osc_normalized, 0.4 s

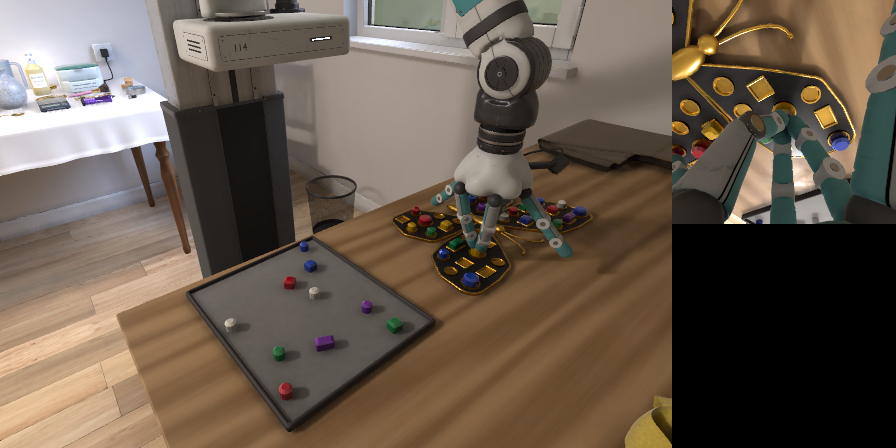R 636 105 37, 0 0 -100, 11 -99 0, 0, tips 0 -7 147, 111 -36 131, 6 6 150, -6 6 151, -110 -36 132. Camera 931 -385 385, -70 50 -52, 59 81 -2

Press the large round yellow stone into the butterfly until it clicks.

[-0.006, -0.011, -0.079, 0.000, 0.000, 0.000, 1.00, 0.000, 0.012, -0.004, -0.035, 0.011, 0.028, -0.001, -0.002, -0.026, 0.003, -0.008, -0.011, 0.028, 0.011, 0.028]
